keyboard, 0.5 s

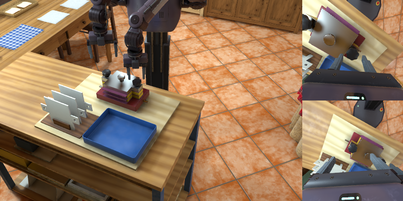R -245 794 1230, 0 100 0, 100 0 9, 110. L -84 868 1147, 0 100 0, 100 0 4, 58. Base. Camera 1052, -1 67 75, 100 2 0

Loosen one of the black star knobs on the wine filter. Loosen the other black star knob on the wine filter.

R> d1 f64 w1 e3 x52
